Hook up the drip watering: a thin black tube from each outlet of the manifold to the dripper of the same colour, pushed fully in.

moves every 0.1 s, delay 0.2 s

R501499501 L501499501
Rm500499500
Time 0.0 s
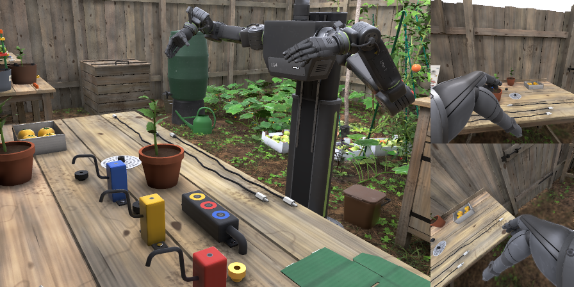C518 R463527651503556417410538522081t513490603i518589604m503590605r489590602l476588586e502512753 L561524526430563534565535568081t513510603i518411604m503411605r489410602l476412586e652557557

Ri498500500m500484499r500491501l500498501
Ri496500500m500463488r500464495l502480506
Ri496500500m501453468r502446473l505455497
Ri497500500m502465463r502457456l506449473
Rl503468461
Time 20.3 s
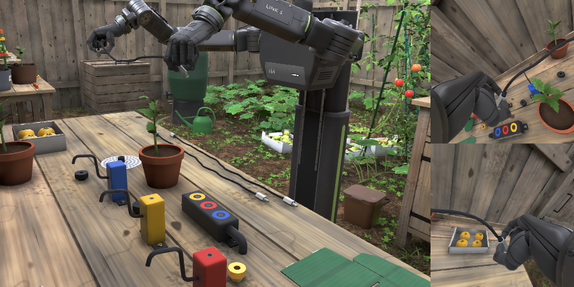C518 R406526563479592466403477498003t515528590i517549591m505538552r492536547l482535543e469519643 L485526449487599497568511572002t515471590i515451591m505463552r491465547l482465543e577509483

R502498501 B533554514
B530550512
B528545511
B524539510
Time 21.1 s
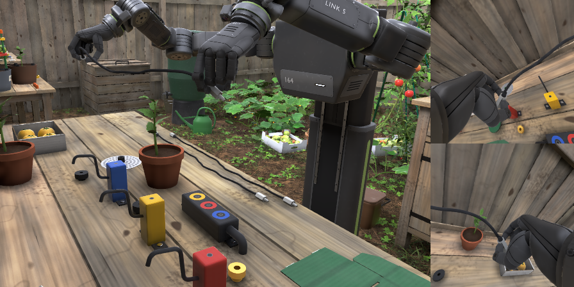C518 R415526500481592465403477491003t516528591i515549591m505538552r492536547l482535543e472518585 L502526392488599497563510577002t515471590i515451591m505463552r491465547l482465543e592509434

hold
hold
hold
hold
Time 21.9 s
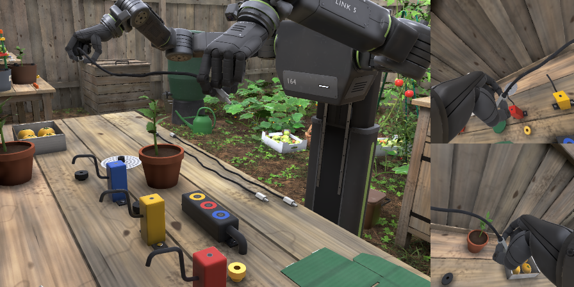C518 R416526494481592465403477491003t516528591i515549591m505538552r492536547l482535543e472519579 L504526387488599496562511578002t514472590i516451591m505463552r491464547l482465543e593509429

hold
hold
R511496500499500500500e500497503 L498504500501499502500
R521493499498500499500e500492507 L494508500502497504500
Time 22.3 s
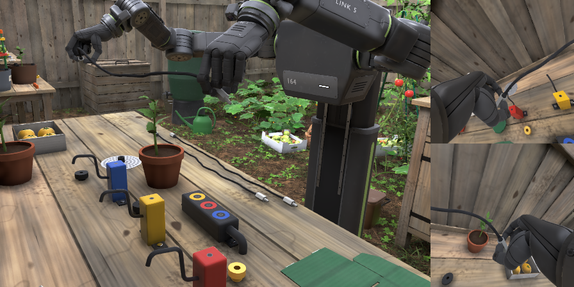C518 R416526494481592465403477491003t516528591i515549591m505538552r492536547l482535543e472519579 L504526387488599496562511578002t514472590i516451591m505463552r491464547l482465543e593509429

R535489498497500498500e500485510 L490515500504495506500e494505502
R544487496496500496500e501480511 L486520500506493506500e486509504
R552487493495499494500t500512493i502489494e501475509 L483526500508492505500
R556489491494499493500t501514492i503487493e502473507 L481529500509491503500
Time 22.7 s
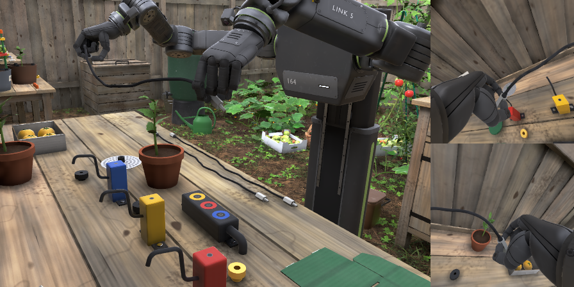C518 R424524493482591463403477491003t516528591i515549591m505538552r492536547l482535543e472516581 L501529387483599499559511580002t514472590i516451591m505463552r491464547l482465543e592511429

R558492489493499491500t501516490i503486491e503470504 L480530501510490501500
R559495487493500490500t502518489i504484489e504470501 L481531502510489500500t502488494i502511493
R558497484493500488500t502519488i504482487e505468496 L482529503510489501500t502486493i502513492
R558500482492500487500t502520488e506468492 L483529504509489502500t503484491i503515490
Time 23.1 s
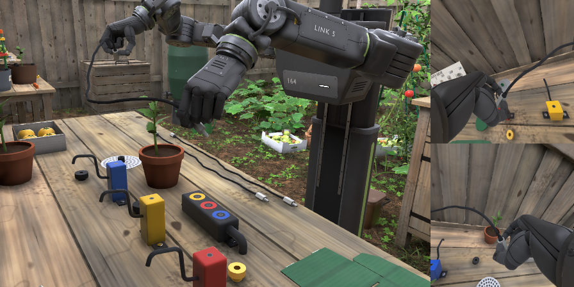C518 R442520490489589456402484492002t516529590i515549591m505538552r492536547l482535543e473508584 L495539387480598508550503587002t514471590i516451591m505463552r491464547l482465543e585514432

R557503479492500487500i504481487e507468489 L485528504508489504500t503483490i503516489
R556506477491501486500e508468485 L486526504507490506500t503481488i503518487
R553510475491501486500e509469481 L489522504506491509500t502486493i503515491r500499499l500499500
R551513473491501485500e508476478 L490519505505492511500t501491496i502510494m500499499l500499499
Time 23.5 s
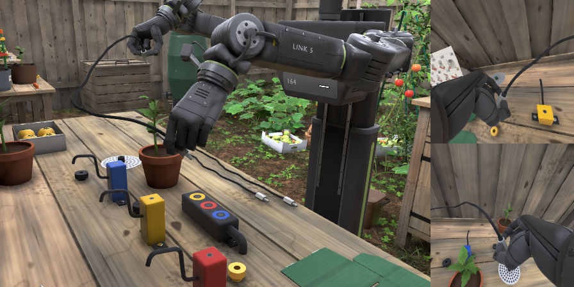C518 R461521483501585448400497493001t516529590i516549591m505538552r492536547l482535543e475497583 L488549388476596516538495592002t515471590i515451591m505463552r491464547l482465543e576516437

R549517471491501486500e505489473 L493516504504493513500t501492497i501509495m500499500
R547520469490502486500e502501469 L494513505503494514500
R543525467490502488500t501517489i504482487 L496510504502495515500l500500501
R539528466489503489500t500513493i503486491 L497509504501496515500
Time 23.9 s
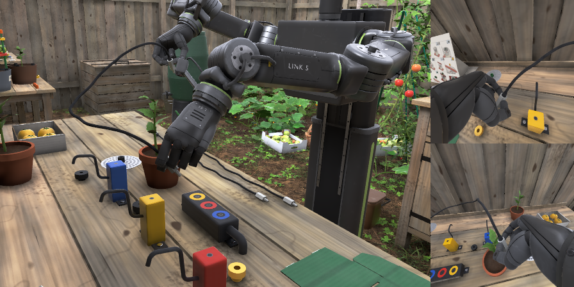C518 R479525473514578439401513494001t516529590i516549592m505538552r492536547l482535543e477488576 L484555389463591518531494595002t514471590i515451591m505462552r491463546l481464542e576521437

R535532464489503490500t499509495i502489494 L497508504501497515500
R531535463488503492500t499508496i502490495 L497507504501497515500
R526538463488502496500t500511494i503489493 L497506503501498515500
R521541463488502500500t501513493i503487492 L497506504501498515500
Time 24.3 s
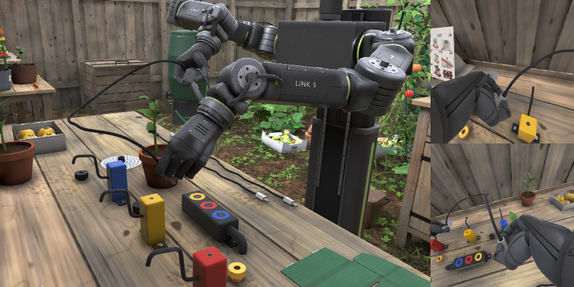C518 R492535461521568430403525496002t515529590i515549592m505538552r492536547l482535543e478493564 L482559390447583517527497596003t515471590i515451591m505462552r491463546l481464543e581528435

R515544463488502504500t501515491i503485490e505553463 L498506504501498515500
R509546463487502507500t501517490i504483488 L498506504501498515500
R501547464487501509500t501519489i504482487 L498506504501498515500
R496547465488501511500t502520488i504481486e515583481 L497506504501498515500
